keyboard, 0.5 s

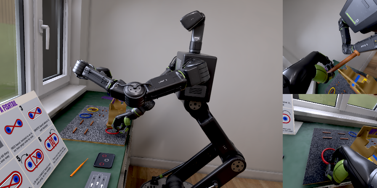R -74 487 1056, -19 91 -37, -88 0 47, 0, tips 18 36 106, 19 54 108, 6 43 66, -10 41 59, -21 40 53. L -164 257 1187, 22 81 54, -41 58 -71, 9, tips 15 -34 124, 23 -59 125, 6 -58 125, -10 -43 56, -22 -42 51. Base. Camera 515, 2 24 97, 99 -10 0

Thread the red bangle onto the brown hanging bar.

R> r15 middle 0 1 0 ring -1 1 1 little -1 0 1 L> x9
